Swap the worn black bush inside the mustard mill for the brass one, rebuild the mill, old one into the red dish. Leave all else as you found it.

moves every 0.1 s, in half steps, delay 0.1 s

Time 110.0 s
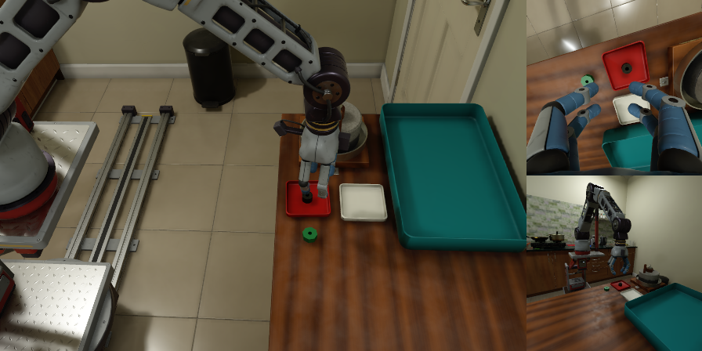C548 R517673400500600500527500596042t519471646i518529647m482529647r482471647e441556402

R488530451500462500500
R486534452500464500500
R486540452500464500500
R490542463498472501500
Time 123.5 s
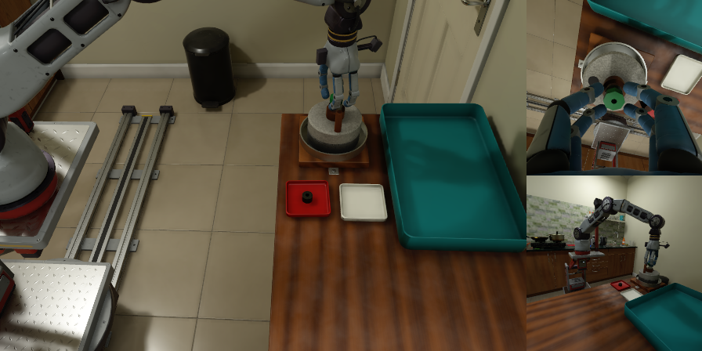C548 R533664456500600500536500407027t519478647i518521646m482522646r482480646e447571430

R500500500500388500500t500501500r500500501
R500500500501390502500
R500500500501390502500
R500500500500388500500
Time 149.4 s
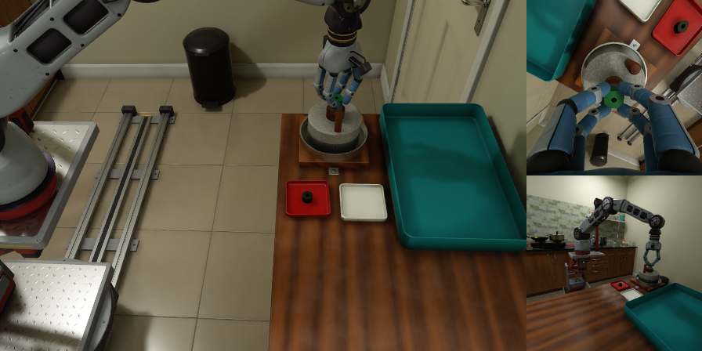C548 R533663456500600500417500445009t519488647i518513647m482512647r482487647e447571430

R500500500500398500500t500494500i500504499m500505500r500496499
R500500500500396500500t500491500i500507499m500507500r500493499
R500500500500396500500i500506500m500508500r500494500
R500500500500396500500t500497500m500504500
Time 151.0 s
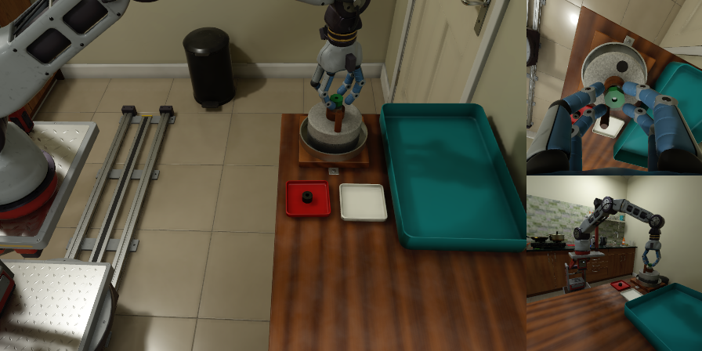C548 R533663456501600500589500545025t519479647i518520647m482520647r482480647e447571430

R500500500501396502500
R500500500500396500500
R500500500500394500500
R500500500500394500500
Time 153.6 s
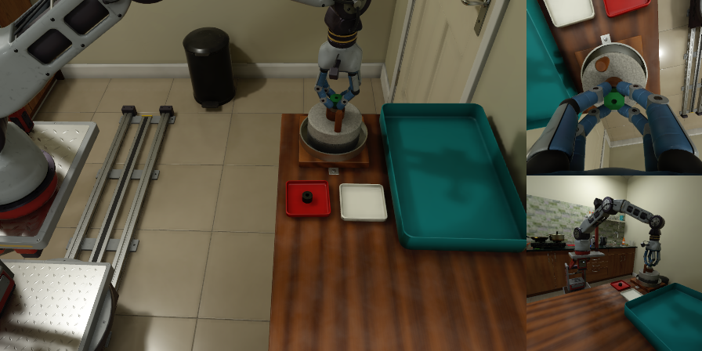C548 R533664456500600500404500527006t518489647i518511647m482512647r482488647e447571430

R500500500500510500500m500490496
R500500500500520500500r500508497
R500500500500552500500
R500500500500584500500
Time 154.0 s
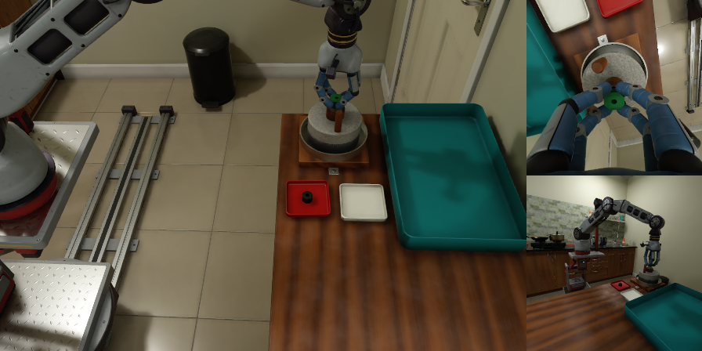C548 R533664456500600500408500539005t519489646i518510646m482511647r482489647e447571430

R500500500500598500500
R500500500500602500500
R500500500500602500500t500506497i500492496m500489496r500509496
R500500500500602500500t500507497i500491496m500488495r500511495
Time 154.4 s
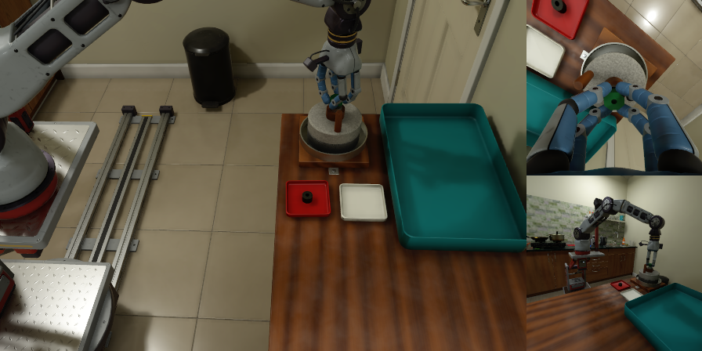C548 R533664456500600500456500590005t519489646i518510646m482511647r482489647e447571430

R500498500500602500500i500490496m500487495
R500498500500602500500
R500498500500602500500
R500498500500602500500
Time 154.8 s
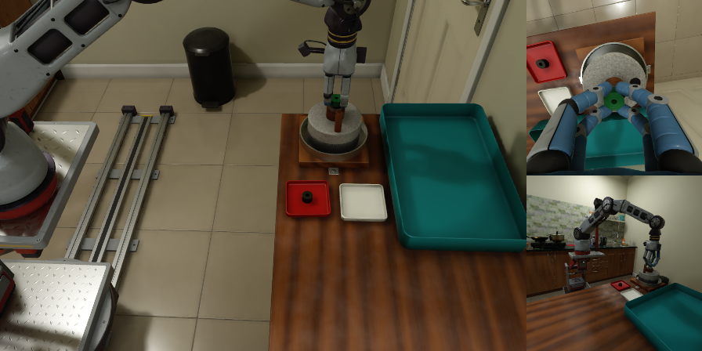C548 R533664456500600500529500596004t519490646i518510646m482511647r482489646e447571430

R500498500500602500500
R499498498500602500500
R499498498500602500500
R499498498500602500500
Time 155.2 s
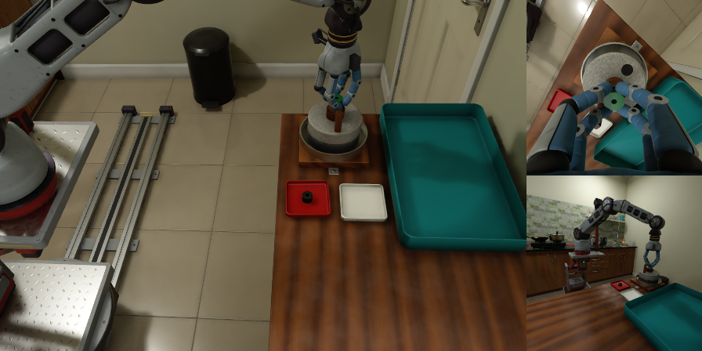C548 R533664456500600500587500550003t519490646i518510646m482511647r482490646e447571430

R500498500500602500500
R498498501500602500500
R498498501500602500500t499505498i500491496m500488495r500510496
R498498501500596500500
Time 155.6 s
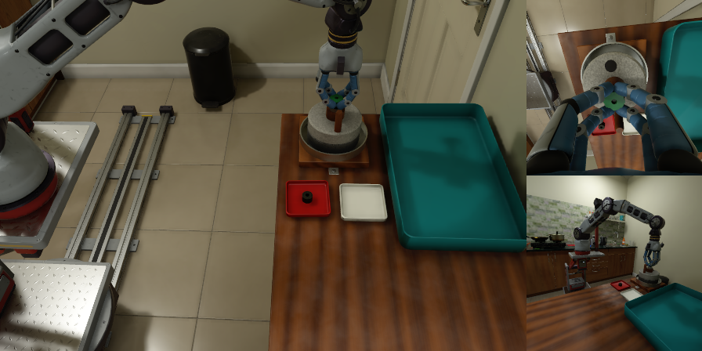C548 R533665456500600500597500477000t519492645i518507645m482509646r482493645e448572430

R500496500500562500500
hold
hold
hold
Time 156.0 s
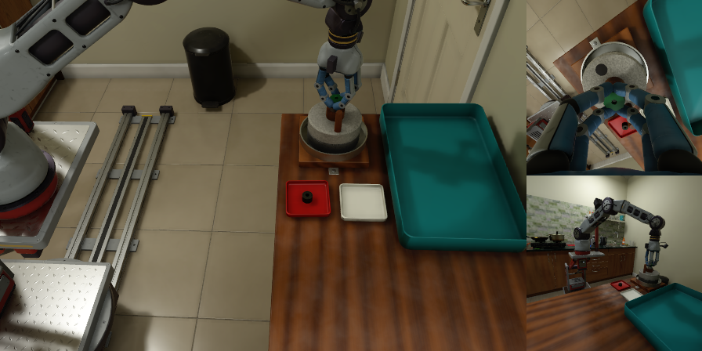C548 R533665456500600500584500446000t519492645i518505645m482509646r482495645e448572430

R498496501500514500500
R498496501500522500500
R500494500500518500500
hold
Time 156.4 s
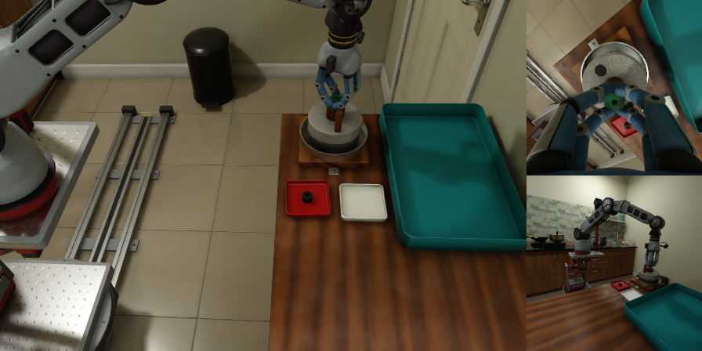C548 R533665456500600500580500440000t519492645i518505645m482509646r482496645e448572430

hold
R498494501499504498500i500496497m500490496r500505497
R498492501499500498500t500502499i500498499m500497499r500502499
R500492500500496500500t500499500i500501500m500501500r500499500
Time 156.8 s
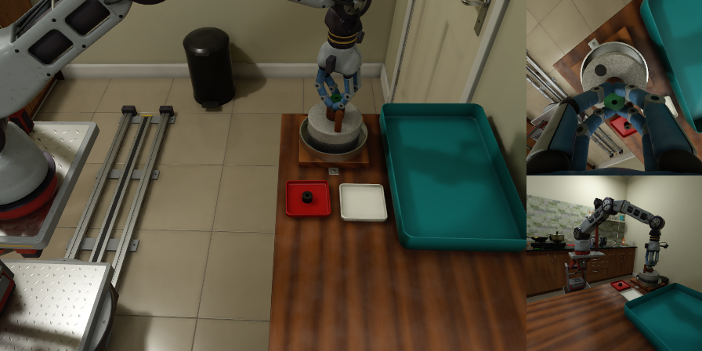C548 R533665456500600499582500442000t519492645i518505645m482509646r482496645e448572430

R500490500500494500500
R500490500502492499500t500498500i500501500m500501500r500499500
R500486500502492499500i500501500m500501500r500498500
R500468500500496500500t500497500i500503499m500503500r500496499
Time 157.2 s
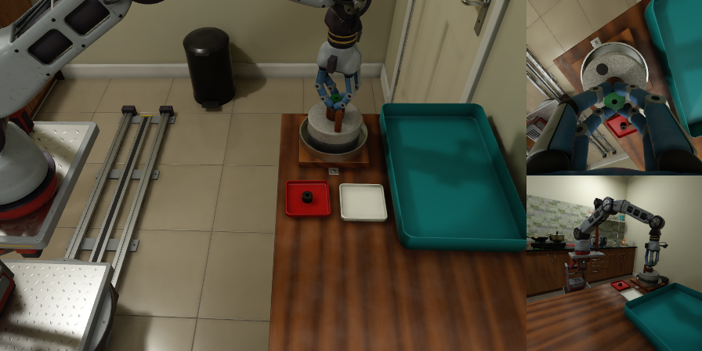C548 R533665456500600500586500449000t519490646i518506646m482511647r482494646e447571430

R497446499t499492500i500510499m500508499r500489499
R495430498501504497500t499489501i500514499m500512499r500486499
R490440495500508496500t499487501i500515501m500512500r500485501
R474444493504514488500t500488500i500514501m500511500r500486501
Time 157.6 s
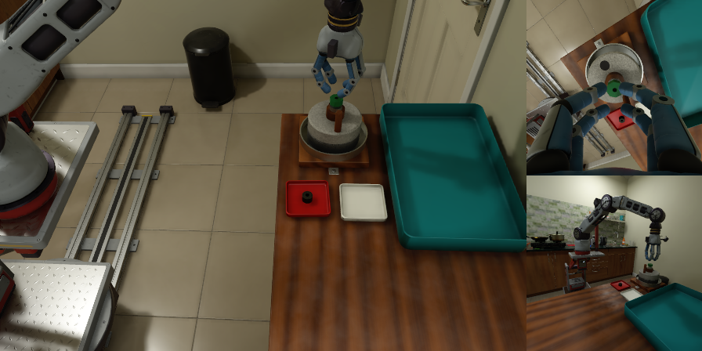C548 R532653456501600501586499449020t518481646i518517645m482519646r482482645e445567429

R460450490508520482500t500488500i500512501m500510500r500488501
R452462486509522478500t500489500i500512500m500511500r500488500
R451476484510524477500t500489500i500512500m500512500r500488500
R449482485513524478500t500489500i500512500m500512500r500488500
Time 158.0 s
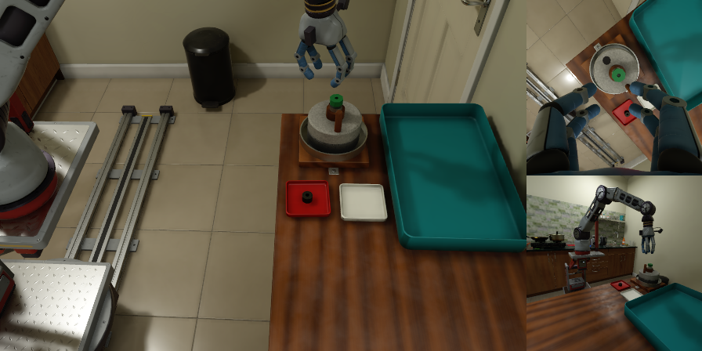C548 R524644454516599505577491437050t518466646i518532646m482532646r482468646e432551426

R449484483513524478500t500489500i500512500m500512500r500488500
R449486485515524477500t500488500i500512500m500512500r500488500
R449486485515524477500t500488500i500512500m500512500r500488500
R449486483517524478500t500489500i500512500m500512500r500488500
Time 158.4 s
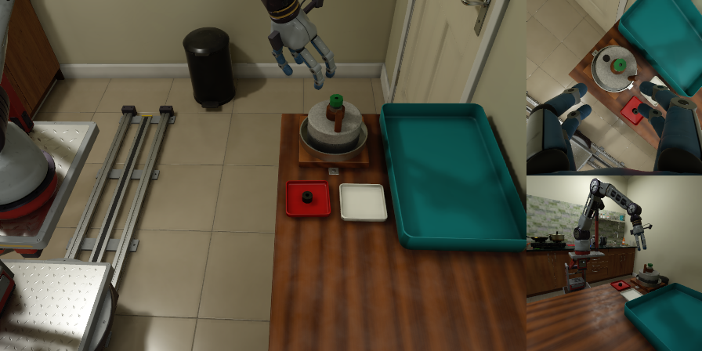C548 R514641451534594511562486423078t518452646i518546647m482546646r482454646e416537421

R448484486517522478500t500489500i500512500m500512500r500488500
R449484485518522480500t500489500i500512500m500512500r500488500
R449486485520520480500t500488500i500512500m500512500r500489500
R451486484520520480500t500490500i500511500m500511500r500489500
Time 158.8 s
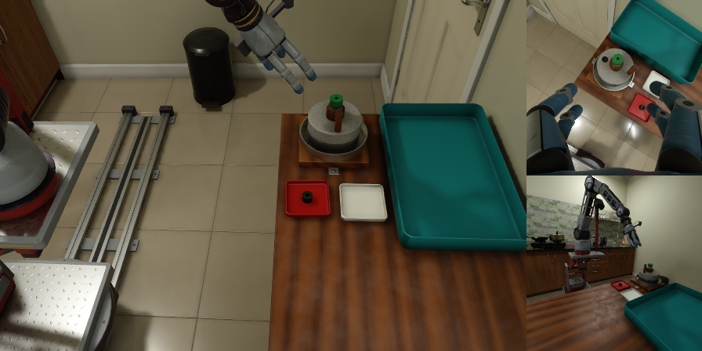C548 R503637447550585516546489412107t518438647i518561647m482561647r482439647e402528416

R452486486520520480500t500491500i500511500m500511500r500489500
R459488488519518482500t500494500r500492500
R466490489517514487500i500504500m500504500
R478494493510508492500
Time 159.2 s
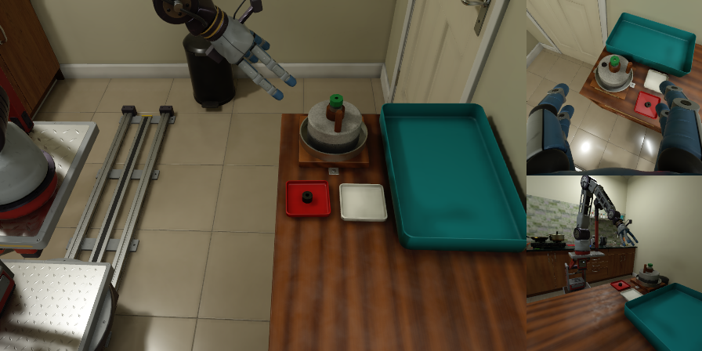C548 R494634444564574520532497405126t518426646i518573647m482574647r482426646e390523412

R488498496505504496500
R495500498
hold
hold
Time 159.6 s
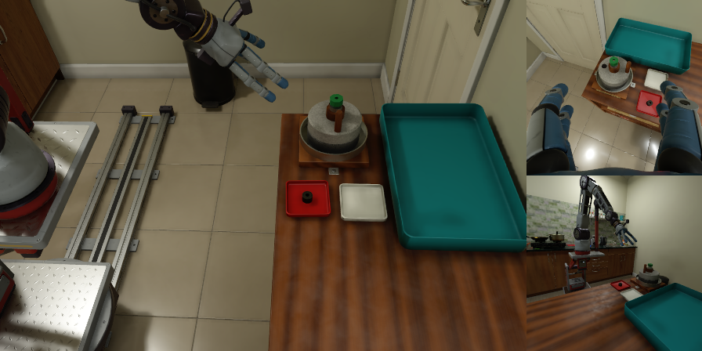C548 R492633444566572520529500404126t518426646i518574647m482574647r482426647e386522411

hold
hold
hold
R500502500
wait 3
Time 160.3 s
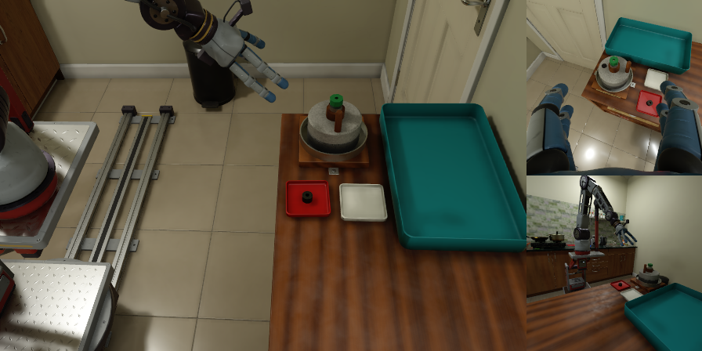C548 R492634444566572520529500404126t518426647i518574647m482574647r482426647e386522411

hold
hold
hold
hold
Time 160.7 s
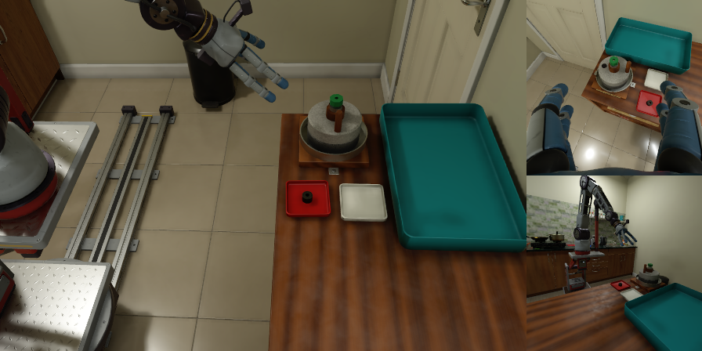C548 R492634444566572520529500404126t518426646i518574647m482574647r482426647e386522411

hold
hold
hold
hold
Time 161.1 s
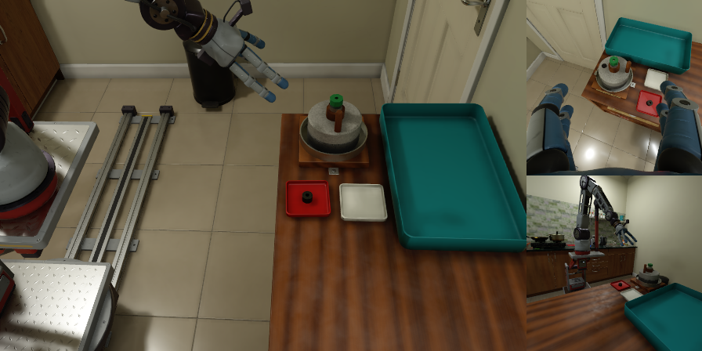C548 R492634444566572520529500404126t518426647i518574647m482574647r482426647e386522411

done
